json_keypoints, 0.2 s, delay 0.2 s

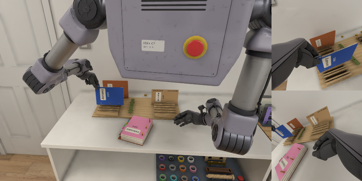R 352 -32 82, -19 86 -47, 98 14 -15, 4, tips 15 37 125, 21 57 125, 5 57 125, -12 57 122, -30 58 110. L 457 476 180, 4 -36 -93, -98 -19 3, 0, tips 14 -42 124, 21 -54 125, 5 -54 125, -11 -40 60, -27 -38 54. Base. Camera -479 -27 690, 86 23 -46, 25 -97 -2
{"right": {"points": [374.9, -134.9, 138.7, 340.2, -33.2, 83.9, 364.2, -29.9, 80.3], "thumb": [15.1, 37.1, 124.6], "index": [21.3, 56.6, 125.3], "middle": [5.0, 56.5, 124.9], "ring": [-11.6, 56.9, 121.7], "little": [-30.3, 57.7, 109.5]}, "left": {"points": [451.8, 519.3, 292.1, 446.9, 473.7, 180.8, 466.5, 477.5, 180.1], "thumb": [14.1, -42.4, 124.0], "index": [21.0, -54.2, 125.4], "middle": [5.0, -54.0, 124.6], "ring": [-11.4, -40.0, 60.1], "little": [-27.2, -37.8, 54.4]}, "base": [0.0, 0.0, 0.000]}

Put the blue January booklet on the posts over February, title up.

{"right": {"points": [374.9, -134.7, 138.8, 340.3, -33.0, 84.0, 364.3, -29.7, 80.4], "thumb": [15.2, 37.1, 124.7], "index": [21.2, 56.7, 125.0], "middle": [5.0, 55.7, 124.9], "ring": [-11.9, 57.0, 121.7], "little": [-30.6, 58.1, 109.5]}, "left": {"points": [434.3, 512.0, 294.3, 421.0, 445.5, 194.8, 439.4, 451.7, 190.2], "thumb": [19.7, -76.6, 104.7], "index": [19.0, -35.2, 116.4], "middle": [5.0, -38.0, 115.9], "ring": [-11.4, -41.0, 57.1], "little": [-27.2, -38.8, 52.4]}, "base": [-0.1, 0.1, 0.000]}
